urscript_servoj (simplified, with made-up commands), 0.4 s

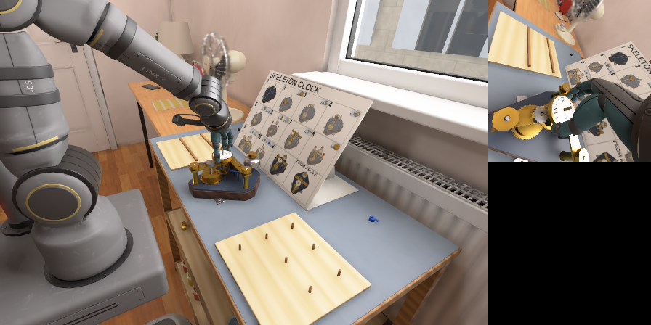R joints 8 -6 18 134 52 29 -77, 397 134 103, 1 1 -100, 70 71 2, 53, tips 13 6 104, 20 72 105, 5 72 105. Torso joints 450. Base. Camera 154 -435 428, 41 76 -50, 88 -47 1
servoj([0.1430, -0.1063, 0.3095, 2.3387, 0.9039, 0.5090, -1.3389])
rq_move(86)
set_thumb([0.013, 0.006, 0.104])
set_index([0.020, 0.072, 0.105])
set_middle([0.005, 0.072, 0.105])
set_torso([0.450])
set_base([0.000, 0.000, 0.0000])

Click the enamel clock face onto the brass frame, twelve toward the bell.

servoj([0.1406, -0.1009, 0.3088, 2.3426, 0.9141, 0.5006, -1.3505])
rq_move(63)
set_thumb([0.013, 0.001, 0.104])
set_index([0.020, 0.076, 0.105])
set_middle([0.005, 0.075, 0.105])
